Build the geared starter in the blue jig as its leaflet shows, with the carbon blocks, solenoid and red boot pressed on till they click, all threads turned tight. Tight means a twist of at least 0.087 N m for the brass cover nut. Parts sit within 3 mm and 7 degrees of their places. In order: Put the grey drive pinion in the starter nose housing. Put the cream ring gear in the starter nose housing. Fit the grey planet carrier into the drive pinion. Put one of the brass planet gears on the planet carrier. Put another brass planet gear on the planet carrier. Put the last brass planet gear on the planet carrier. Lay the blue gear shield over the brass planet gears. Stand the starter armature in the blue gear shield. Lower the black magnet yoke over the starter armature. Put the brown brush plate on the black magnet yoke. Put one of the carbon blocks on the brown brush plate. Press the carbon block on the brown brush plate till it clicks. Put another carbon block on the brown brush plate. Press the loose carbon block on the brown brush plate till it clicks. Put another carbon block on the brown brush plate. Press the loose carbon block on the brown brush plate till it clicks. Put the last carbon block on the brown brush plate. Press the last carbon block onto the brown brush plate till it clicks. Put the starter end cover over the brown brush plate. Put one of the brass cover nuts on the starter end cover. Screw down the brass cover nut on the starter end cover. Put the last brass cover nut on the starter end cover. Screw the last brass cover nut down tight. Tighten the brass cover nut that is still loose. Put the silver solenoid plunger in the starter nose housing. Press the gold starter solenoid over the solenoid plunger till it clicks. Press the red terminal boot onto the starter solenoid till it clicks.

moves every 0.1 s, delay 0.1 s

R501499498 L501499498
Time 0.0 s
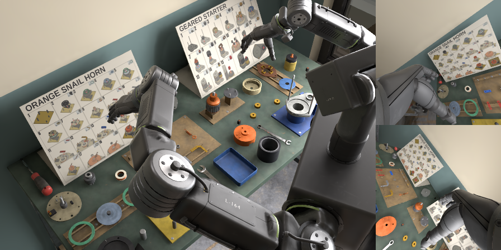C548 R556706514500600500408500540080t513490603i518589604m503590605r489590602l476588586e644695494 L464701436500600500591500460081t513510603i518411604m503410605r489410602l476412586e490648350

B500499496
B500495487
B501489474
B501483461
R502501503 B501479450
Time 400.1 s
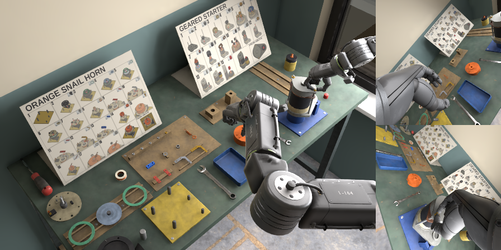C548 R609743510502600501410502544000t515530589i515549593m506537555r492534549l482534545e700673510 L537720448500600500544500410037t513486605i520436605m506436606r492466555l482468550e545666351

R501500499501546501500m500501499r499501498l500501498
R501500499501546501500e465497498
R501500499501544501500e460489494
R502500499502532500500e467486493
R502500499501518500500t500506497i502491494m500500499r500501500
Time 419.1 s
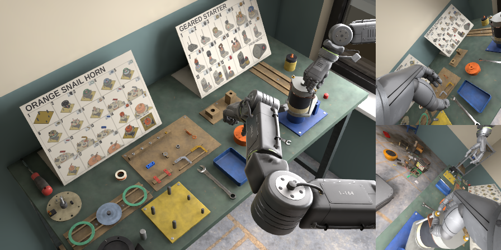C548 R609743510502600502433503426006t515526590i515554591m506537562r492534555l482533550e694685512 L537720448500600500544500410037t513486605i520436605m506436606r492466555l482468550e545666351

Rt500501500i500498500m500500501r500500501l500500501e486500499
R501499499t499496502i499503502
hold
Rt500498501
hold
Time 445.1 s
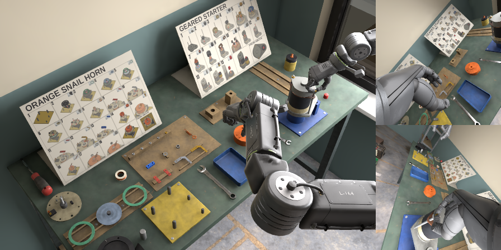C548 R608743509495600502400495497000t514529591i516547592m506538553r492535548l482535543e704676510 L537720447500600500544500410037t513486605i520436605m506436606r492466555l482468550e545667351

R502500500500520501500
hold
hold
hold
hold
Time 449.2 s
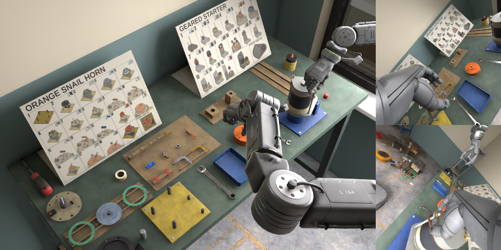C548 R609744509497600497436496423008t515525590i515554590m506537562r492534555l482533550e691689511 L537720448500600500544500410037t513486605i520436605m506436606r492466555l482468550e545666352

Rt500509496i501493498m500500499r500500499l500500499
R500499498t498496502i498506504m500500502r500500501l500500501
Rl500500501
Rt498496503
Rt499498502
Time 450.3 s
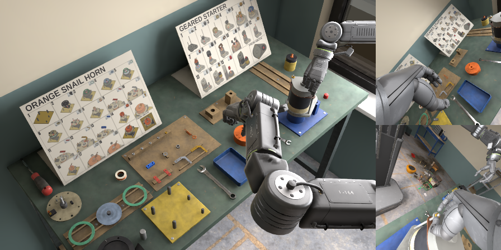C548 R608744509498600495454495411007t514526590i515554592m506537563r492534555l482533550e687690511 L537720448500600500544500410037t513486605i520436605m506436606r492466555l482468550e545666351

Rt500504500i501495500
hold
Ri501495500
Rt500503500i500495500
Rt500497500i500497500
Rt501506496i501492495m500500499r500500499l500500499
Rt503516490i504484488m500500497r500500498l500500498
Rt504524483i506478480l501500498
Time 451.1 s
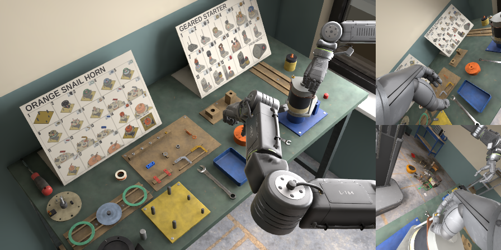C548 R608744509498600495454495411001t515528590i515547592m506537562r492534555l482533550e687690511 L537720448500600500544500410037t513486605i520436605m506436606r492466555l482468550e545666351

R501499500500506500500t504523484i506479481m500500497r500500497l501500498
R501500500501519500500t504525483i506477480m500500497l501501498e516493502
R501500500501532501500r500500498
R502500500501540501500m500500497r500500498l500500498
R502500500500536502500i506476479r500500498l500500498
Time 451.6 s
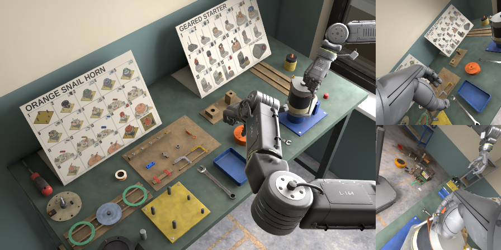C548 R608743509497600497434496425000t514530590i516548592m506537558r492534552l482534547e691688511 L537720447500600500544500410037t513486605i520436605m506436606r492466555l482468550e545666351

R501500500499523501500
Rm500500498r500500498l500500498
hold
hold
Rt505524482m500501498r500501499l500501499
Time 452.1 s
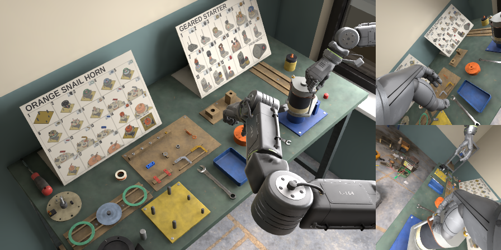C548 R608743509496600497417495445000t514530590i516548592m506537555r492533549l482534544e699686512 L537720448500600500544500410037t513486605i520436605m506436606r492466555l482468550e545666352

R501500500500501501500
R501500500501511500500
R501500501501523500500e511487499
R501500501501533500500r500501499
R502500501500535501500
R502500501500526501500
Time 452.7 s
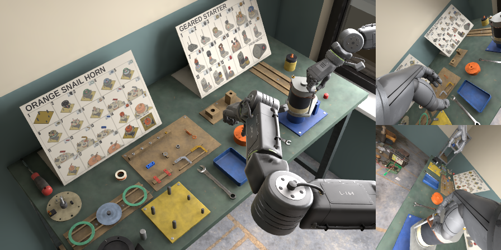C548 R608743509496600500405496468000t514530590i516548592m506538553r492535548l482535543e703681511 L537720447500600500544500410037t513486605i520436605m506436606r492466555l482468550e545666352

R501500501500514501500
R501500501500506501500
hold
hold
hold
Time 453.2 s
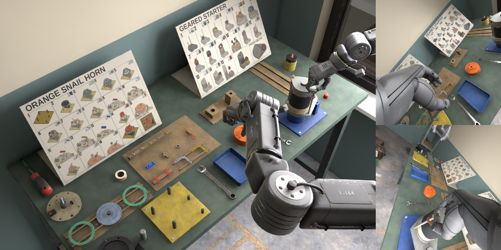C548 R608743509494600501401494486000t514530590i516548592m506538553r492535547l482535543e704679511 L537720447500600500544500410037t513486605i520436605m506436606r492466555l482468550e545666352

R502501501500512500500
R502501501500525500500
R502501500500534500500
R502500501500535501500e496493499
R501500501501526501500
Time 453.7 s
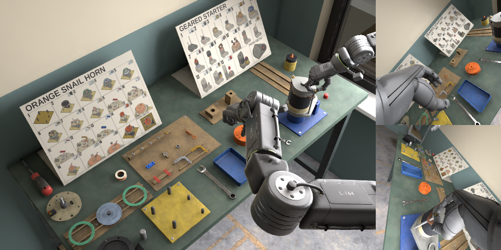C548 R608743509495600502401495513000t514530590i516548592m506538553r492535547l482535543e704675510 L537720447500600500544500410037t513486605i520436605m506436606r492466555l482468550e545666352

hold
hold
hold
hold
hold
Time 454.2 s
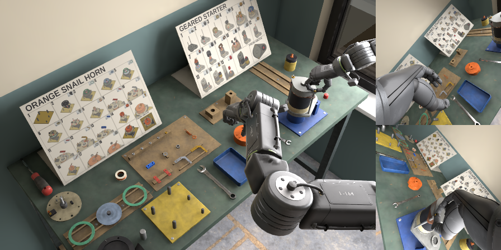C548 R608743510495600504405494530000t514530590i516548593m506538553r492535547l482535543e703675510 L537720448500600500544500410037t513486605i520436605m506436606r492466555l482468550e545666352

R502500501500513500500
R502500501500525501500
R502500501500535501500
R502500501501535501500
R502500501501526501500
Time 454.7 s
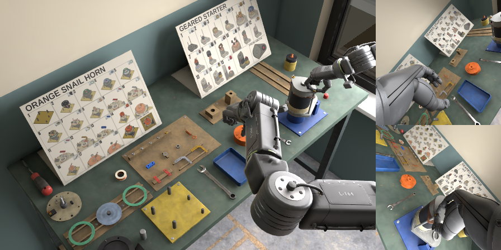C548 R608743509496600505417494555000t512530590i516548593m506538553r492535547l482535543e700677511 L537720447500600500544500410037t513486605i520436605m506436606r492466555l482468550e545666351

hold
hold
hold
hold
hold
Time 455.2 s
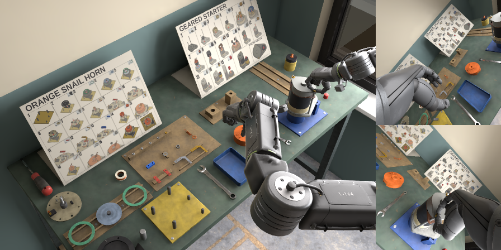C548 R608743509496600506427493568000t511530590i516548593m506538553r492535547l482535543e697678511 L537720447500600500544500410037t513486605i520436605m506436606r492466555l482468550e545666352

R503500502500506500500t509524481i506476478r499501499
R503500502500511500500
R503500502500511500500
R502500501
hold
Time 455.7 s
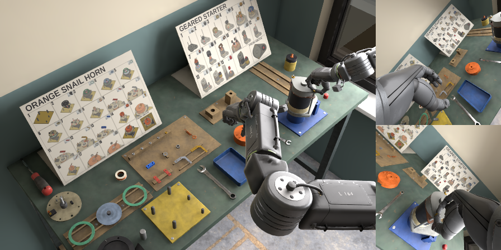C548 R609743510496600507433493574000t514530590i516548593m506538553r491536547l482535543e696678511 L537720447500600500544500410037t513486605i520436605m506436606r492466555l482468550e545666352

hold
hold
R502500500500512500500e487494499
R502500500500525500500e470487496
R502501500501534500500e457478492
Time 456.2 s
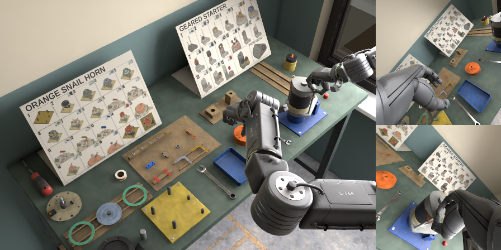C548 R609743510497600507444493583000t514530590i516548593m506538553r491536547l482535543e692677511 L537720448500600500544500410037t513486605i520436605m506436606r492466555l482468550e545666351

R502500500501535500500e456473489
R502500500501525500500
R502500500501514500500e480487493
hold
hold
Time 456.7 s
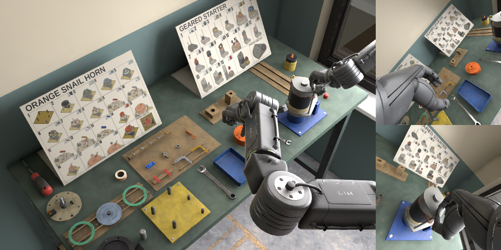C548 R608743510499600509473491596000t513530590i516548593m506538553r491536547l482535543e680669507 L536720447500600500544500410037t513486605i520436605m506436606r492466555l482468550e545666352

hold
hold
R503501500500512500500e485492494
R503501500500522500500e472483487
R502500500500521500500
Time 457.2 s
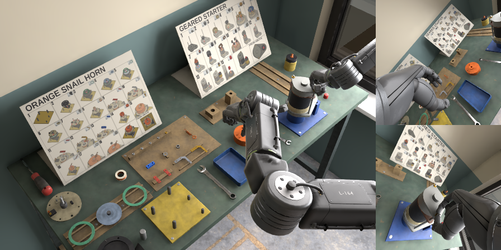C548 R608743510500600509484491598000t512530590i516548593m506538553r491536547l482535543e676666506 L537720447500600500544500410037t513486605i520436605m506436606r492466555l482468550e545666351

hold
hold
hold
hold
hold
